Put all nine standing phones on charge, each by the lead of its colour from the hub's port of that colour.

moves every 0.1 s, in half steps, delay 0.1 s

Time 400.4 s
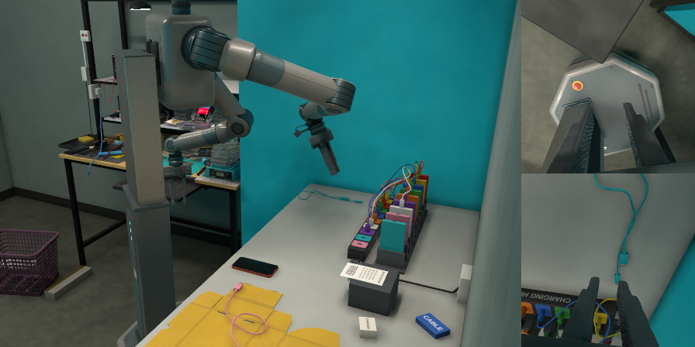C520 R579663704541589479543501590025e563572639 L411715749506597477597500526040e481618739

R504566507
R500538498
hold
hold
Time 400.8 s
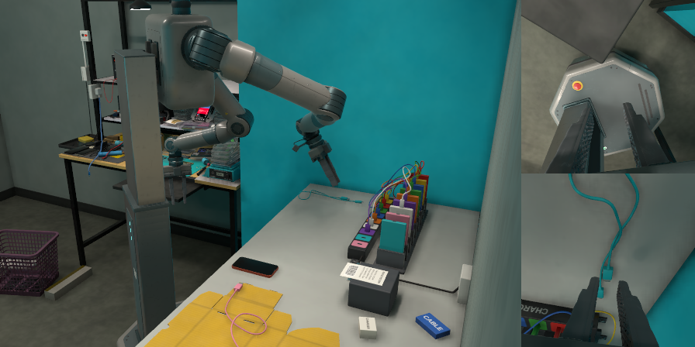C520 R581676708546586480538501593025e559579646 L411715749506597477597500526040e481618739

hold
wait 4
R499498496
hold
hold
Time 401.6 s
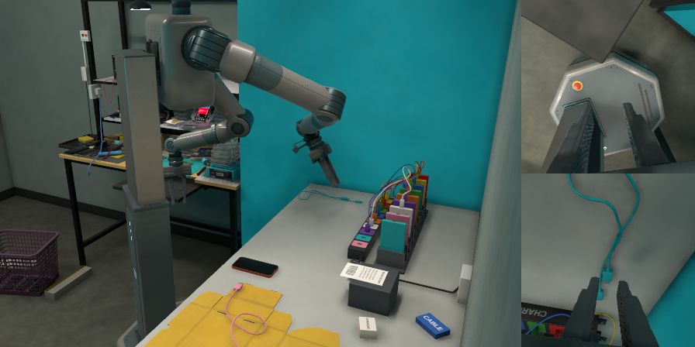C520 R581676708546587481538500593025e559579645 L411715749506597477597500526040e481618739

hold
R512512493504498509500
R528526486507496520500
R542542479511494529500
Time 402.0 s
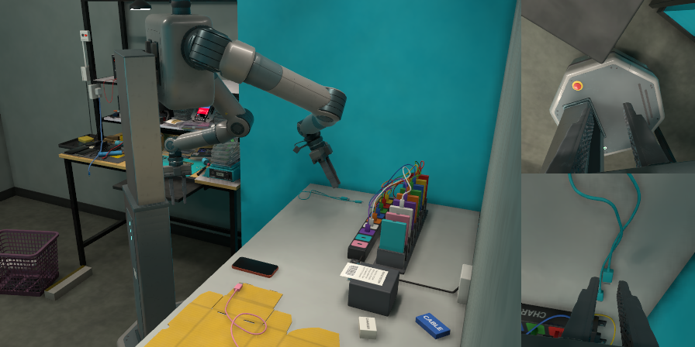C520 R582678707544588482537500593025e559579644 L411715749506597477597500526040e481618739

R544550480513492530500
R533552483511494523500
R516546492
R505530497
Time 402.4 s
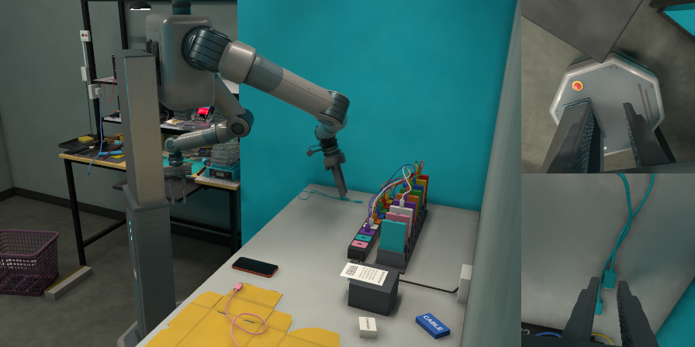C520 R588686704530595489534500594025e560581638 L411715749506597477597500526040e481618739

hold
hold
hold
hold
R499498498500500500475
